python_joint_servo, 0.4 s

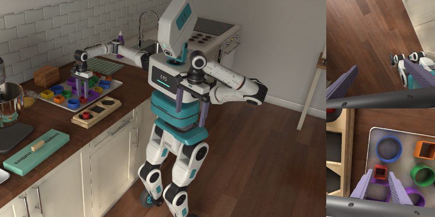R joints 74 89 -71 106 91 -94 -3, 365 -483 54, 0 0 -100, 34 -94 0, 45. L joints 163 65 -124 105 -54 115 -141, 320 361 311, 0 0 -100, 0 -100 0, 128. Torso joints 379. Base. Camera 1234 1130 1017, -61 -62 -50, -74 66 8
right.servo_j([1.296, 1.561, -1.233, 1.855, 1.588, -1.633, -0.054])
right.gripper.move(0.045)
left.servo_j([2.847, 1.134, -2.172, 1.828, -0.942, 2.015, -2.461])
left.gripper.move(0.128)
torso.move(0.379)
base.move(0.000, 0.000, 0.000)

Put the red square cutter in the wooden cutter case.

right.servo_j([1.260, 1.565, -1.258, 1.858, 1.572, -1.573, -0.082])
